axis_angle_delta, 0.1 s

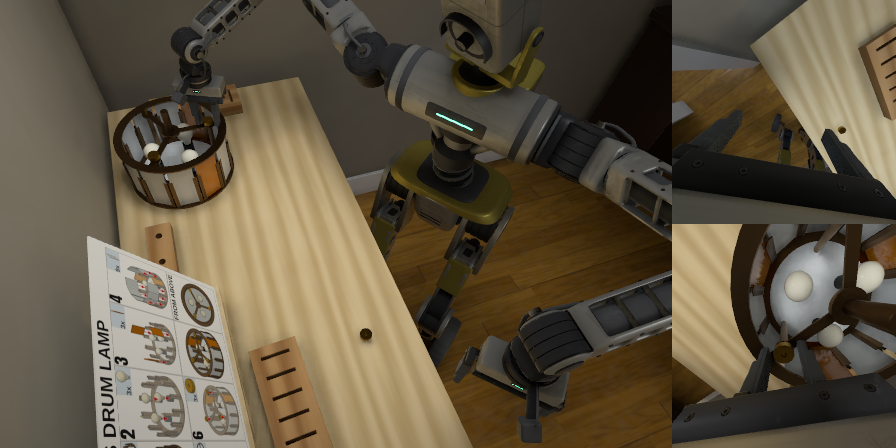R 211 -577 157, 0 0 -100, 50 -87 0, 36. L 460 280 242, 0 0 -100, 13 -99 1, 110. Base. Camera 785 169 969, -50 -30 -81, -56 83 4

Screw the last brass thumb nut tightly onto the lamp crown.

right position: 0.0 0.0 1.1; rotation: 0.06 -0.16 -0.99 0.1
left position: 0.0 0.0 0.0
base: 0.0 0.0 0.0
